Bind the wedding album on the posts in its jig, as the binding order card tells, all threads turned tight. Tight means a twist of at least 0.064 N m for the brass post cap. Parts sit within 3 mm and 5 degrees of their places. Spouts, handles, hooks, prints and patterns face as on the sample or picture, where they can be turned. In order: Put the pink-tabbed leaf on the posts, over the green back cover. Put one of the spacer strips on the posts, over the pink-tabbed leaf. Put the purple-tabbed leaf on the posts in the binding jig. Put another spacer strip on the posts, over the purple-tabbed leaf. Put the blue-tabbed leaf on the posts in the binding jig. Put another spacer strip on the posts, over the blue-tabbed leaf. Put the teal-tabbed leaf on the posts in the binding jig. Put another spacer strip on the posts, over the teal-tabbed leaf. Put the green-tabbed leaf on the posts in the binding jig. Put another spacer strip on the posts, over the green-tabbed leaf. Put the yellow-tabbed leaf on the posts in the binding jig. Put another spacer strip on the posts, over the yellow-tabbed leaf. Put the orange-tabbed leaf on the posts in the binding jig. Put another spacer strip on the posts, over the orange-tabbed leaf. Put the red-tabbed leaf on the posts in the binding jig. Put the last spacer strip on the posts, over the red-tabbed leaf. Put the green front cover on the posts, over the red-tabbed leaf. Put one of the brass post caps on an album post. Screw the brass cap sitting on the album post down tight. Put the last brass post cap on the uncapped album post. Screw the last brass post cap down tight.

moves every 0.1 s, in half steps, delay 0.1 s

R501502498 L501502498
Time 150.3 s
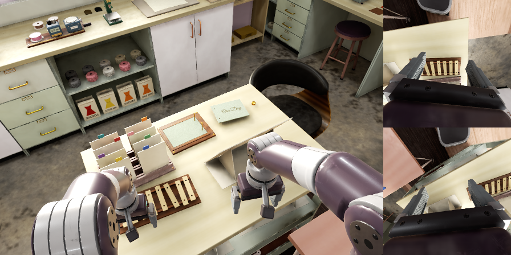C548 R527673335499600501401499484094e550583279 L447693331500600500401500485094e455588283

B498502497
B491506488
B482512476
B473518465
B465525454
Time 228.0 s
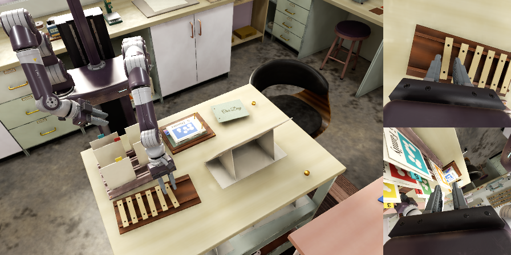C548 R398700446559575530479479595026e347605472 L461742388520590461410500456030e438652468

R472498465474478510500
R472498465474480508500
R473500468476480509500
R474502469476480509500 L499498502
R477506472479482508500
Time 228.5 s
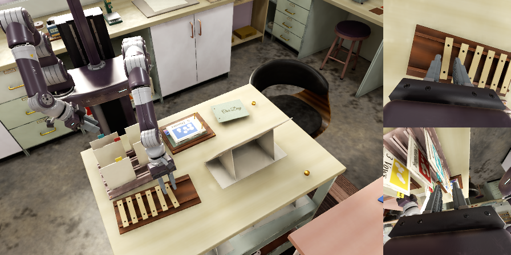C548 R391700438549584523463496593026e346604473 L461742388520590461410500456030e438652468

R483514479484488506500
R488520488489492504500
R495514498
hold
hold
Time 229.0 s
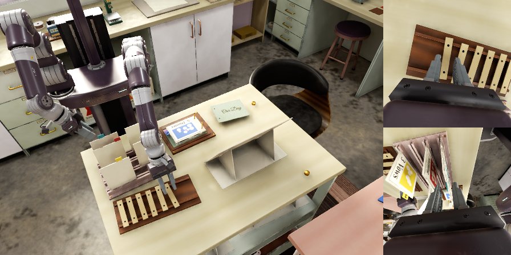C548 R387703433542589517453505588026e346605471 L461742388520590461410500456030e438652468

hold
hold
hold
R501498503
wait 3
R502518501498500499503 L501510503
R503538499 L501524503502500501500
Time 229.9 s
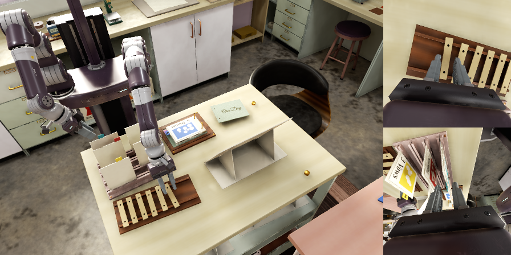C548 R388703433542589517454506588026e346605471 L461742388520590460410500456030e438652468

R502554496 L501530503
R502556496500500500500 L499526502
R500550500 L499524502
R499540502 L498522504
R499522502 L498510504
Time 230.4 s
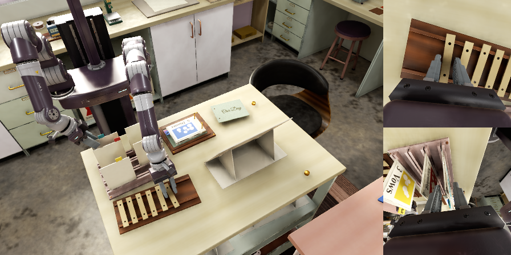C548 R388717432543589517453506588029e349611463 L461749388519590462410500456030e438657467

hold
L499498502
hold
R501498503500500500471 L501498503500500500470
hold
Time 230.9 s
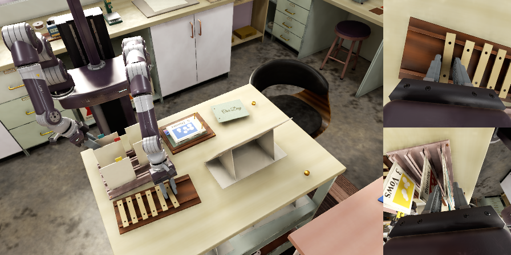C548 R388719432543589516453506588028e349612461 L461750388519590461410500456028e438659466

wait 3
L499498502
hold
hold
R498478504 L500478504
R498454510503502499500 L502456510
R499430526508508497500 L510438531500498500500
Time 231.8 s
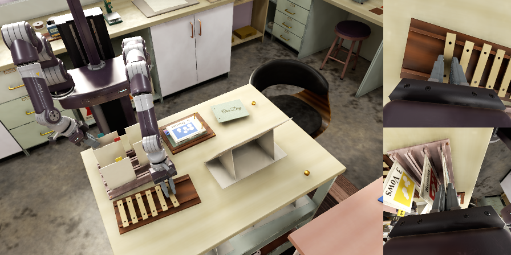C548 R388715432543589517454505589007e348610464 L461746389519590461410500456019e438655467

R502418540515514496500 L520434559500496500500
R504430554523518493500 L528436580501496498500
R506448564530520492500 L534440592
R508464565533522490500 L535446594503496499500
R509470563533524490500 L536450597503496499500
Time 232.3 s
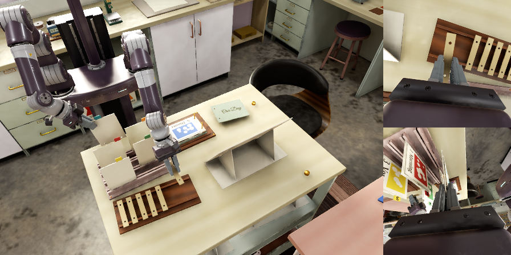C548 R389699445552581526469489594007e344603476 L469731408521590461411501453019e441632479

R514476561531524490500 L533460602503496499500
R523480556531524490500 L532468606501496498500
R533488550531524490500 L531482608
R540494544531524490500 L527494611499498497500
R547500536531524490500 L525506612
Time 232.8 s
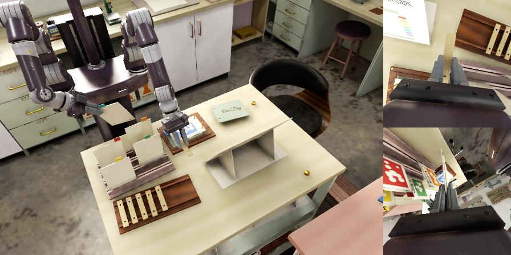C548 R395695458564569534486467593007e343602479 L476724432523589461413502451019e444620492

R551504534530524487500 L522510613500500500500
R552506530530522487500 L522514613501502503500
R551508527529522489500 L522514613
R544508520524518491500 L520514607502502501500
R534506517517516492500 L518516607504504502500
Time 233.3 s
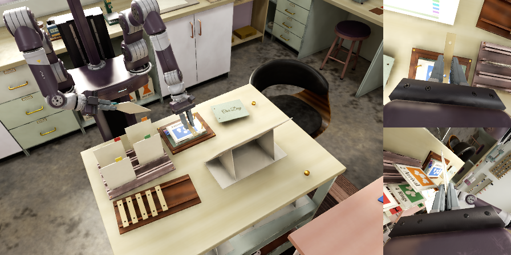C548 R408697465577553536500444583007e348605474 L483727460522589460412501452019e448615508

R517502510509508495500 L515520599
L513524584503502503500
L510528557
L505530533
L501520513
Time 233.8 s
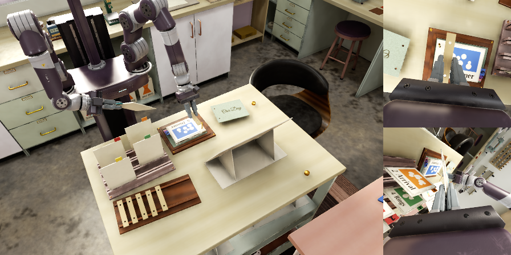C548 R412697467580548535502439580007e351607472 L486733480519590461411499454019e455616517

hold
L497498501
hold
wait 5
L501498503
L505498504
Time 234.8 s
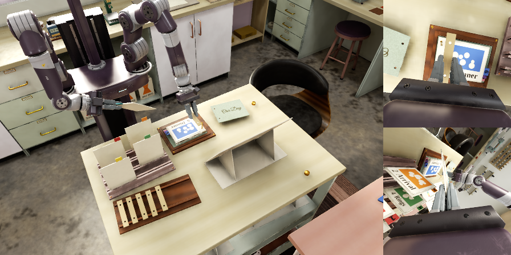C548 R412697467580549535502439580007e351607472 L487735481520590461411500454019e456618518

L508498506
L509498509
L509498509
L510498507
L508498506
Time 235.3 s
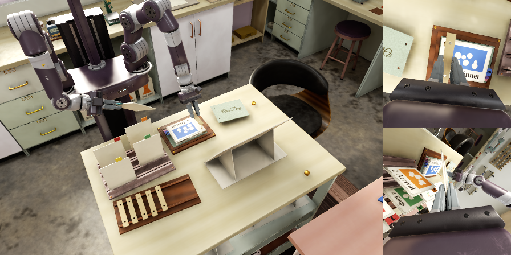C548 R412697467580549535502439580007e351607472 L489735483520590461411500454019e459618518

L508500506501500498500
L506504505
L503506503
L499508502
L499510502
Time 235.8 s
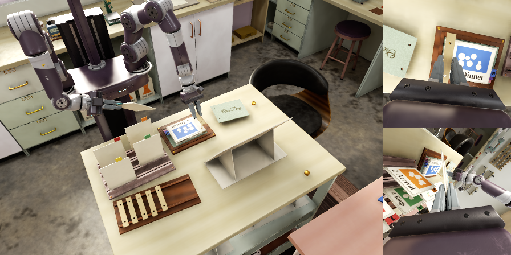C548 R412697467580549535502439580007e351607472 L491736483520590461411500454019e460619518

L497510501
L497510501
Re500498500 L497510501e498512504
L497510503e498514504
L498508504e498512504
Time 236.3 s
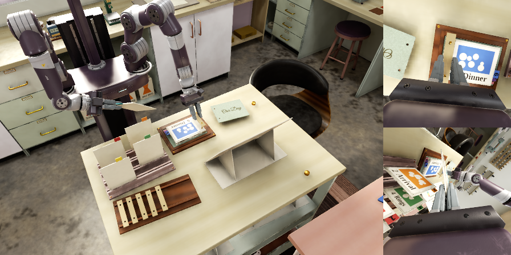C548 R412697467580549535502440580007e351607472 L491740483520590461411500454019e460623518

Re502498495 L499508502e499512502
L497510501e502512501
L497510501e502512501
Re498504504 L497510501e497514503
Re500500500 L499508502e497512503
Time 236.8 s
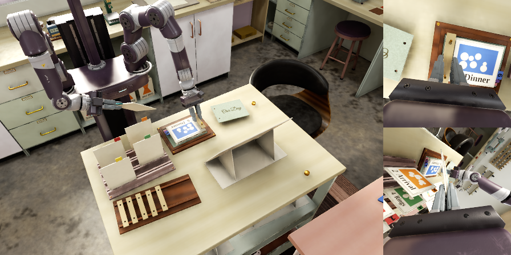C548 R412698467580549535502439580007e351607472 L491742483520590461411500454019e461625518

R497498503e502498495 L497508501e499512502
L497510501e502514501
Re500502500 L497508501e499510502
Le502506501
hold
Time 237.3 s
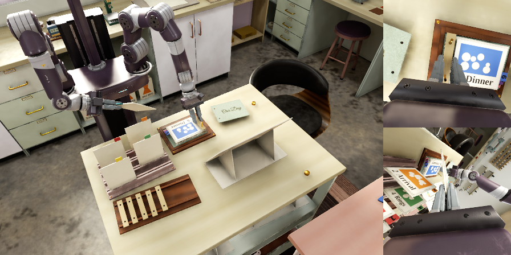C548 R412698467580549535502439580007e351607472 L491745483520590461411500454019e460628518

hold
hold
R515508507505504498500 L499500502500500500511
R532516512508508497500 L499496502
R547520517516512494500 L497484503
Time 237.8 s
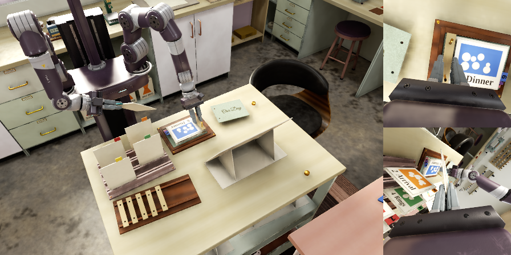C548 R414699467581547535503438578007e354609470 L491745483520590461411500454030e460628518

R553518519521516492500 L497462501
R555516520525520489500 L498438499
R556514521526524490500 L501426503500502500500
R555514520528524491500 L511440525499504502500
R556516521529524489500 L522462549497504503500
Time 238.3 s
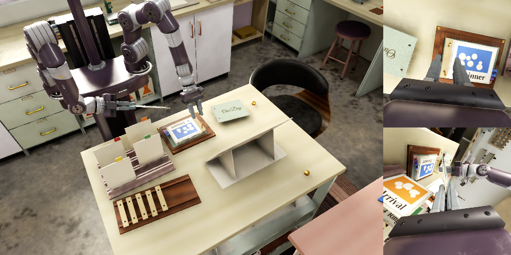C548 R427703471589536530509424565007e365616466 L491734484520590461411500455030e457619520

R557520519529522489500 L526486564499502502500
R558524517529522489500 L525500566502498501500
R554532511531520490500 L518510552
R549536504531520490500 L509512535501498498500
R537540497531520490500 L502508516501498498500
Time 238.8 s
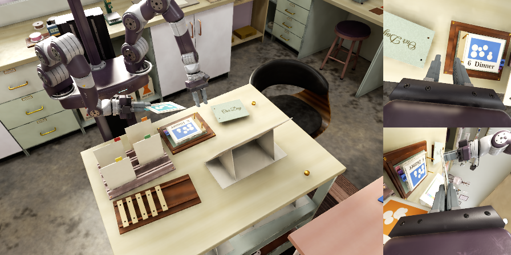C548 R443709476596520520511409541007e382629467 L497731497518590460411499455030e462615529

R528542491532520488500
R521544487531520490500 L497498501
R521546487528518491500
R521546492526516492500
R523546497521514492500
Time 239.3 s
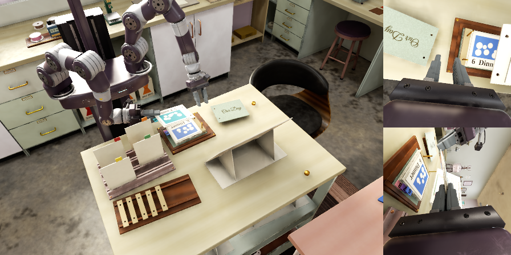C548 R452722473600507506506401511007e397652468 L498732499520590461411499455030e462616530

R523542503513510495500
R518534508
R510518507503502499500
hold
hold
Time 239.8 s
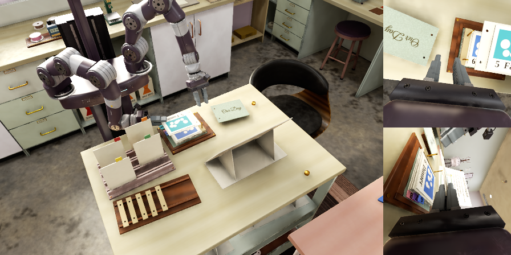C548 R457730474600503501503400502007e401661471 L498732499519590461411499455030e462616530

hold
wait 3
R496498498
hold
hold
hold
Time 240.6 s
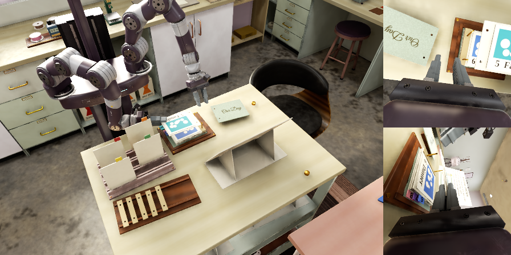C548 R457730473600503501503400502007e401661471 L498732499519590461411499455030e462616530

R520506513499500497500
R540512524500498496500
R532512521
R509510509
R497512501
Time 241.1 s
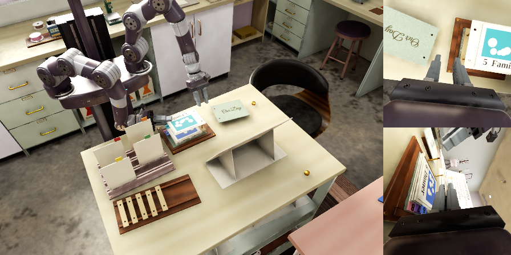C548 R463733477600501502501400502007e404664475 L498732499519590461411499455030e462616530

R496514498
R498514499
R498514499
R497512503
R497508503
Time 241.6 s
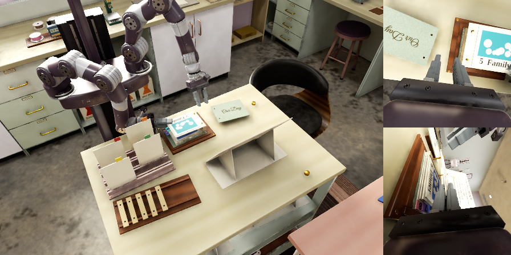C548 R463737476600501502501400502007e404668475 L498732499519590461411499455030e462616530

R498506504497502501500
R499506502497500503500
R499504502497500507500
R498504499495500511500
R498504499493500510500
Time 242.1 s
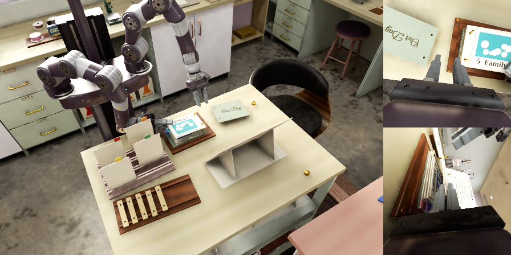C548 R463739477600505501505400504007e405669476 L498732499519590461411499455030e462616530

R497506501494500508500
R497504501498500505500
hold
hold
hold
R499498502500500500511 L491496481
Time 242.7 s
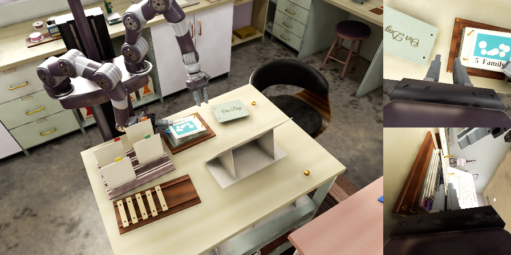C548 R463740477599510501510401507007e405666476 L498732499519590461411499455030e462616530

R495498502 L484492458501500498500
R478496501 L476486432502500495500
R456496500 L472480415501502492500
R445498500 L467476402501502492500
R441498500 L466472395501502492500
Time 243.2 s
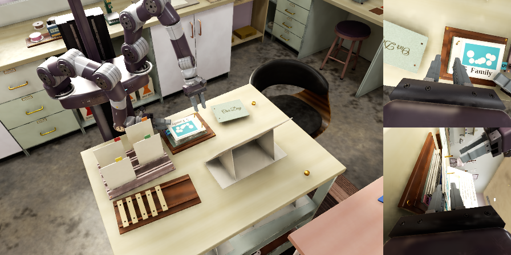C548 R459740477599511501511401507018e404666475 L494730487522590462411503455030e456615523

R442492498496496500500 L467472393501502492500
R443482496493492501500 L468474394500502491500
R449472492488486503500 L465476392499502493500
R453464488482480505500 L462478393501504494500
R456458485480478506500 L461484397
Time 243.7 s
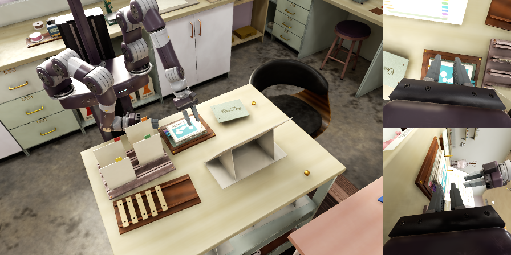C548 R445737476599513505512401512018e397663466 L486724459528589463411510456030e445616511

R458456486480476506500 L459488396
R459454484480474506500 L457492395498504499500
R457452483477472507500 L454496396497504501500
R455450482474472508500 L452500397498504504500
R455450482474472508500 L451504399498504505500
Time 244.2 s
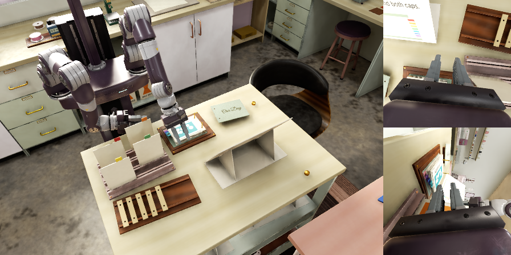C548 R434726471595521523513407533018e381646454 L475722432528589463410512459030e441619495

R457450479474472508500 L448508400497506507500
R458452477474470508500 L449512403497506507500
R457454474472470509500 L451516404497504507500
R458458472470472508500 L454522407497504507500
R460462471470474508500 L457530415497504507500
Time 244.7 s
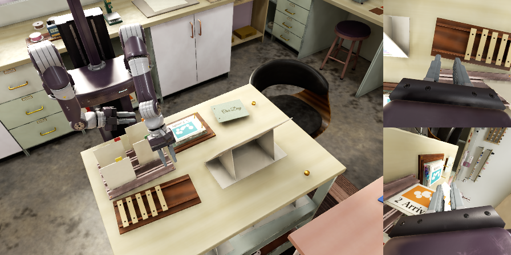C548 R421713465584537539508419559018e362623456 L460725403521590462408506462030e435633478

R465466471470474508500 L461538426497504507500
R468468468470472508500 L469548438495504506500
R469472466470474508500 L479554453496502505500
R472476464468476508500 L488552473
R474478464468476508500 L496542489
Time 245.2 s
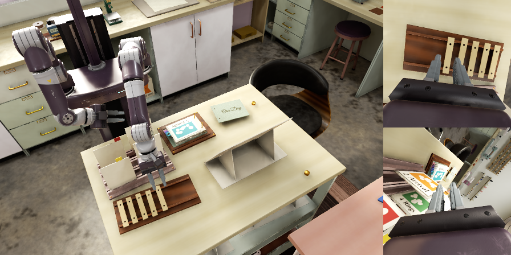C548 R412705457571554545498438578018e355613462 L451737387515591461406500465030e433650468

R475480463468476508500 L503524499
R478484462468476508500
R481488459467478505500
R482492457467478505500 L501498503
R484494458467478505500
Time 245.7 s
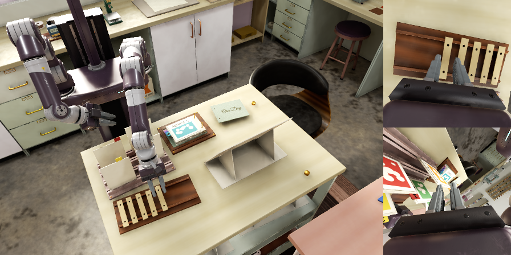C548 R407701447560569542484459590018e352610465 L451741386515590460406500465030e433653467

R486494459467480505500
R486496459467480505500
R485496460469480506500
R487498461470480504500
R488500464472482503500
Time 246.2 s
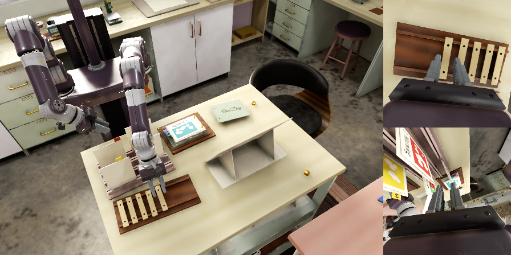C548 R402700435548583529466487593018e351608467 L451742386515590460406500465030e433653467

R489502466474484504500
R490504469476486505500
R493510477481488503500
R495516487488492501500
R497512497
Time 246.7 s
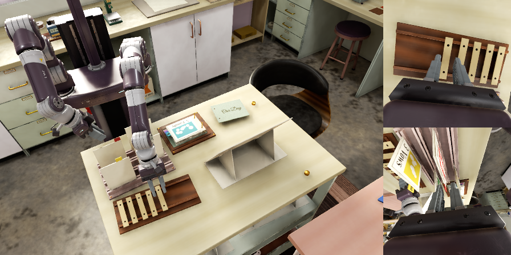C548 R400702427543588518455504589018e352609467 L451742386515590460406500465030e433653467

R498504499497500501500
hold
hold
hold
hold
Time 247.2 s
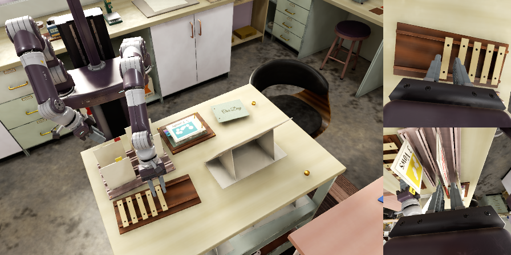C548 R399703426542589517454506588018e352609466 L451741386515590460406500465030e433653467

R503498503
hold
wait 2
L501510503
L501524503
L501528503
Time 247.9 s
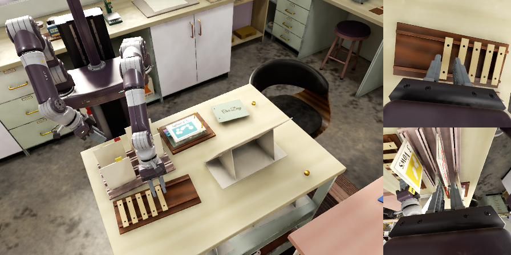C548 R400703426543589517454506588018e352609466 L451742386515590460406500465030e433653467

L499526502
L498524504
L498522504
hold
hold
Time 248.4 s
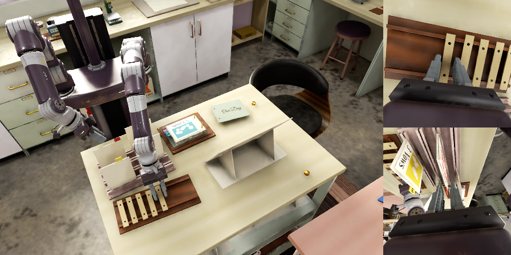C548 R400703426543589517454506588018e352609466 L451750386515590460406500465030e434659466

hold
hold
L499498502500500500470
hold
hold
hold
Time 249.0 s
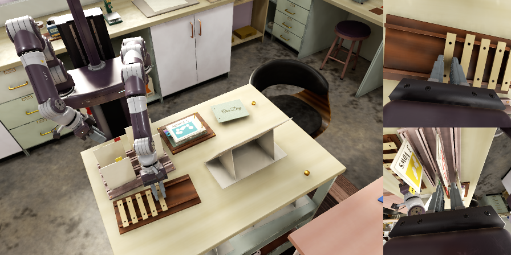C548 R400703426543589517454506588018e352609466 L451750386515590460406500465020e434659466

hold
L501498503
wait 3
R516494503498498499510 L499478502
R536488503 L502456505
R558482502497498497500 L515436520498500499500
R573480504497498497500 L529432539499500497500
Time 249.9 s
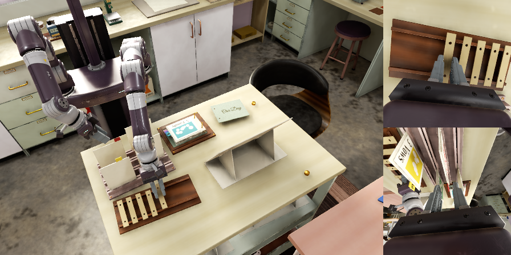C548 R404702426543589516453506588028e353609466 L452745386515590459406500465019e434656467

R589484507 L546434560500500496500
R594494509500502500500 L557446574500498496500
R592504510502502501500 L564456581498498495500
R577508510502502501500 L567466585499498493500
R551514508 L566472587499498493500
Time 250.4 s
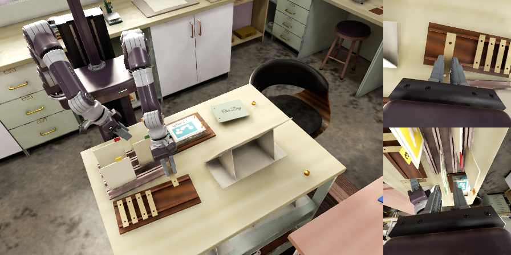C548 R427700428542589517453506588028e364614465 L465730403519588457407503464019e439636477

R527518503500502500500 L560474590499498493500
R510514502 L553480596498498495500
L545484601498498495500
L534490605498496495500
L524496609497496497500
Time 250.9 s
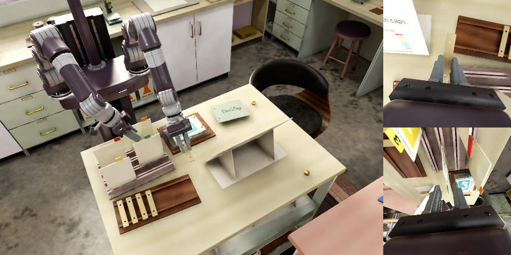C548 R433704428542589517453506588028e369617464 L480725427524586455408506462019e446623491

L517502615498494499500
L513504613501494503500
L511508612504494506500e514478548
L510512610505494509500e517482545
Re499500497 L508514609505494509500e521484540
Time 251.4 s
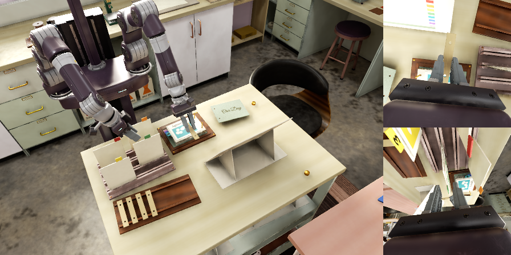C548 R433703428542589516454506588028e369617464 L484726455525586456409504458019e447619509

L507516606506496507500
L508520595506496507500
L506524584506496507500
L503528558504496506500
L501528533
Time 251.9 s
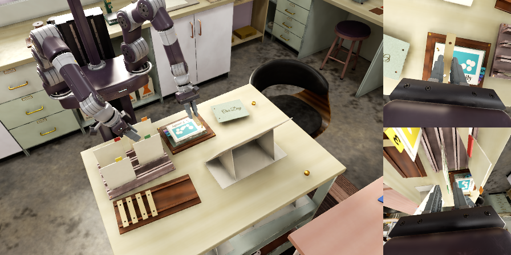C548 R433703428542589516454506588028e369617463 L487732479520589460411500455019e453616518

L501518513
L498506504
hold
hold
hold
hold
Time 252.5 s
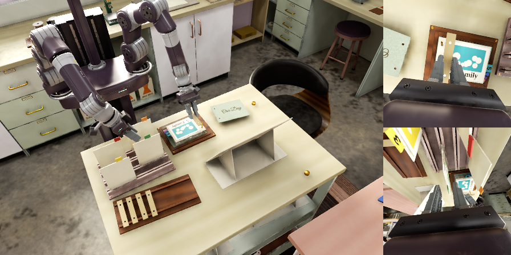C548 R433704428542589516454506588028e369617463 L487735481520590460411499454019e455619519

R496498500
hold
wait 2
R497502501 L499498502
R497506501 L503498503
R497510501 L506498507
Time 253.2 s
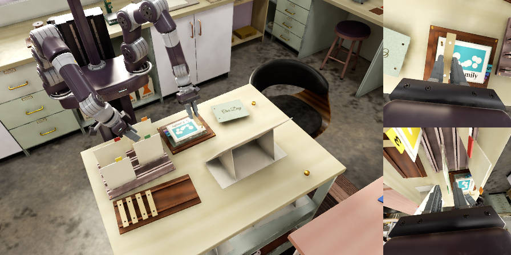C548 R432704428542589516454506588028e369617463 L487735481520590460411499454019e455619519

R497510501 L508496508
R497510501 L508498506502500501500
R498510499 L506498505
R498510499 L506498505
R498508499 L506498505
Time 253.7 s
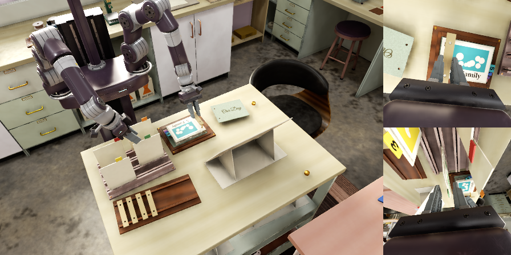C548 R433707428542589516454506588028e370619462 L490735483519590461411499455019e458619519

R497508501501500498500 L506498507
R497510501 L505502504
R497510501 L501506503
R497510501 L499508502
R497510501 L497508501
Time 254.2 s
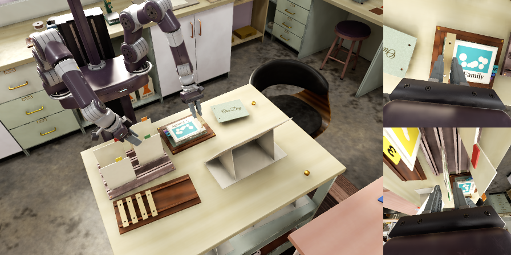C548 R433710427543589517454506588028e371620461 L491736483519590461411499455019e459619519

R497512501 L497506501
R498510499 L497508501
R498510499 L497508501
R497510501 L497508501
R497510501 L497506501
